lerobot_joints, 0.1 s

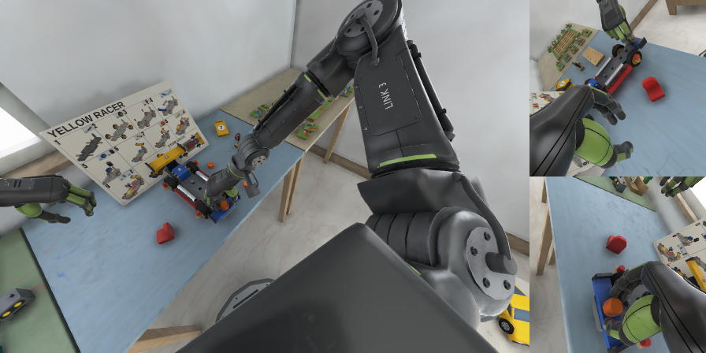R joints 118 31 -147 118 82 -6 16, 396 -80 86, -1 1 -100, 35 94 0, 32, tips 15 23 124, 24 70 125, 7 71 125, -10 40 65, -22 39 58. L joints 85 54 -82 80 119 -77 -66, 504 253 179, 0 1 -100, -2 100 1, 33, tips 16 -23 124, 24 -70 126, 6 -71 125, -10 -41 66, -21 -39 59. Torso joints 361. Base. Camera 87 -37 584, 53 -33 -78, -53 -85 0
{"right_j1.pos": 117.8, "right_j2.pos": 30.8, "right_j3.pos": -147.3, "right_j4.pos": 118.0, "right_j5.pos": 82.1, "right_j6.pos": -5.9, "right_j7.pos": 16.2, "right_grip.pos": 33, "right_thumb_x.pos": 14.5, "right_thumb_y.pos": 23.3, "right_thumb_z.pos": 124.1, "right_index_x.pos": 23.5, "right_index_y.pos": 70.0, "right_index_z.pos": 125.0, "right_middle_x.pos": 6.7, "right_middle_y.pos": 70.6, "right_middle_z.pos": 125.2, "right_ring_x.pos": -9.5, "right_ring_y.pos": 40.3, "right_ring_z.pos": 64.9, "right_little_x.pos": -21.6, "right_little_y.pos": 38.8, "right_little_z.pos": 58.3, "left_j1.pos": 84.5, "left_j2.pos": 53.8, "left_j3.pos": -82.0, "left_j4.pos": 79.9, "left_j5.pos": 119.2, "left_j6.pos": -76.6, "left_j7.pos": -66.2, "left_grip.pos": 34, "left_thumb_x.pos": 15.5, "left_thumb_y.pos": -22.9, "left_thumb_z.pos": 124.4, "left_index_x.pos": 24.0, "left_index_y.pos": -70.3, "left_index_z.pos": 125.6, "left_middle_x.pos": 5.9, "left_middle_y.pos": -70.7, "left_middle_z.pos": 125.5, "left_ring_x.pos": -9.8, "left_ring_y.pos": -40.6, "left_ring_z.pos": 65.8, "left_little_x.pos": -21.4, "left_little_y.pos": -39.3, "left_little_z.pos": 59.4, "t1.pos": 361.3, "forward.pos": 0.0, "left.pos": 0.0, "turn_left.pos": 0.0}

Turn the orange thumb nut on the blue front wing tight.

{"right_j1.pos": 112.7, "right_j2.pos": 35.9, "right_j3.pos": -139.9, "right_j4.pos": 116.4, "right_j5.pos": 98.9, "right_j6.pos": -12.6, "right_j7.pos": -7.6, "right_grip.pos": 33, "right_thumb_x.pos": 14.6, "right_thumb_y.pos": 23.1, "right_thumb_z.pos": 124.1, "right_index_x.pos": 23.5, "right_index_y.pos": 70.5, "right_index_z.pos": 125.0, "right_middle_x.pos": 6.7, "right_middle_y.pos": 70.4, "right_middle_z.pos": 125.1, "right_ring_x.pos": -9.6, "right_ring_y.pos": 40.3, "right_ring_z.pos": 65.6, "right_little_x.pos": -21.5, "right_little_y.pos": 38.8, "right_little_z.pos": 58.8, "left_j1.pos": 84.6, "left_j2.pos": 53.8, "left_j3.pos": -82.0, "left_j4.pos": 79.9, "left_j5.pos": 119.2, "left_j6.pos": -76.7, "left_j7.pos": -66.2, "left_grip.pos": 34, "left_thumb_x.pos": 15.6, "left_thumb_y.pos": -23.1, "left_thumb_z.pos": 124.4, "left_index_x.pos": 24.0, "left_index_y.pos": -70.4, "left_index_z.pos": 125.6, "left_middle_x.pos": 5.9, "left_middle_y.pos": -70.8, "left_middle_z.pos": 125.5, "left_ring_x.pos": -9.8, "left_ring_y.pos": -40.6, "left_ring_z.pos": 65.8, "left_little_x.pos": -20.8, "left_little_y.pos": -39.4, "left_little_z.pos": 58.8, "t1.pos": 360.7, "forward.pos": 0.0, "left.pos": -0.1, "turn_left.pos": 0.0}
